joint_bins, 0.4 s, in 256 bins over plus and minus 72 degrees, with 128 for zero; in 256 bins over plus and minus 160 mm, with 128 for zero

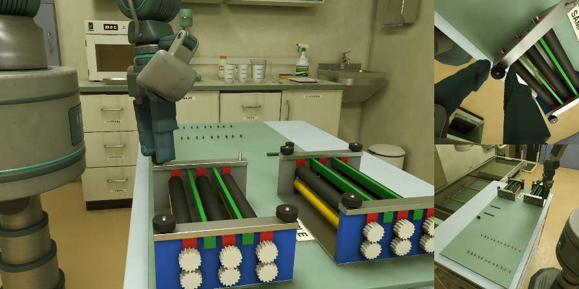R joints 48 38 122 -7 14 112, 345 -358 119, 5 -10 -99, 45 -89 11, 30. Torso joints 283. Base. Camera 296 -905 296, 24 93 -28, 97 -25 1

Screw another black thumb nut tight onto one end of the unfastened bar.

130 128 128 157 129 26 84 128 128 128 128
